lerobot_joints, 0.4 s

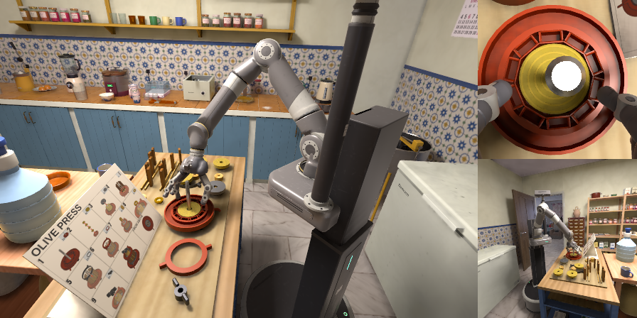R joints 1 42 42 117 -9 34 -11, 392 368 107, -23 37 -90, 82 58 3, 92, tips 0 -61 176, 30 96 175, 0 54 178, -30 96 175. Torso joints 809. Base. Camera -355 738 758, 66 -56 -49, -63 -77 3
{"j1.pos": 1.2, "j2.pos": 41.8, "j3.pos": 41.8, "j4.pos": 116.5, "j5.pos": -9.4, "j6.pos": 34.4, "j7.pos": -11.3, "grip.pos": 61, "thumb_x.pos": 0.0, "thumb_y.pos": -61.4, "thumb_z.pos": 176.0, "index_x.pos": 30.3, "index_y.pos": 96.4, "index_z.pos": 175.1, "middle_x.pos": 0.0, "middle_y.pos": 54.2, "middle_z.pos": 178.2, "ring_x.pos": -30.3, "ring_y.pos": 96.3, "ring_z.pos": 175.5, "t1.pos": 808.9, "forward.pos": 0.0, "left.pos": 0.0, "turn_left.pos": 0.0}

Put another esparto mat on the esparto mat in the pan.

{"j1.pos": 11.6, "j2.pos": 42.1, "j3.pos": 41.6, "j4.pos": 114.3, "j5.pos": -12.3, "j6.pos": 42.1, "j7.pos": -21.3, "grip.pos": 70, "thumb_x.pos": 0.0, "thumb_y.pos": -64.6, "thumb_z.pos": 176.1, "index_x.pos": 30.3, "index_y.pos": 123.3, "index_z.pos": 158.1, "middle_x.pos": 0.0, "middle_y.pos": 64.2, "middle_z.pos": 178.1, "ring_x.pos": -30.3, "ring_y.pos": 123.5, "ring_z.pos": 158.5, "t1.pos": 808.9, "forward.pos": 0.2, "left.pos": 0.0, "turn_left.pos": 0.0}
